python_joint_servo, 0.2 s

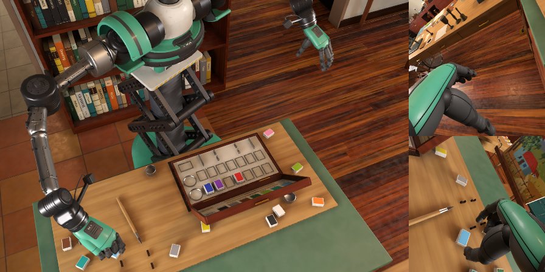R joints 67 93 -71 70 124 -54 -53, 444 -623 72, 0 0 -100, 95 31 0, 36, tips 15 12 124, 15 82 126, 7 43 74, -10 41 66, -21 39 59. L joints 94 94 -82 128 70 -63 39, 449 342 148, 1 0 -100, -100 -1 -1, 96, tips 15 12 123, 21 -106 124, 4 -106 125, -13 -107 122, -28 -104 102. Torso joints 241. Base. Camera 903 -722 1075, -42 44 -79, 72 69 0
right.servo_j([1.172, 1.617, -1.237, 1.214, 2.167, -0.951, -0.926])
right.gripper.move(0.036)
right.move_thumb(0.015, 0.012, 0.124)
right.move_index(0.015, 0.082, 0.126)
right.move_middle(0.007, 0.043, 0.074)
right.move_ring(-0.010, 0.041, 0.066)
right.move_little(-0.021, 0.039, 0.059)
left.servo_j([1.634, 1.645, -1.431, 2.237, 1.223, -1.098, 0.684])
left.gripper.move(0.096)
left.move_thumb(0.015, 0.012, 0.123)
left.move_index(0.021, -0.106, 0.124)
left.move_middle(0.004, -0.106, 0.125)
left.move_ring(-0.013, -0.107, 0.122)
left.move_little(-0.028, -0.104, 0.102)
torso.move(0.241)
base.move(0.000, 0.000, 0.000)

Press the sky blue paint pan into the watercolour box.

right.servo_j([1.149, 1.595, -1.258, 1.181, 2.219, -0.942, -1.010])
right.move_thumb(0.014, 0.013, 0.124)
right.move_index(0.015, 0.082, 0.125)
right.move_middle(0.007, 0.044, 0.073)
right.move_little(-0.021, 0.040, 0.059)
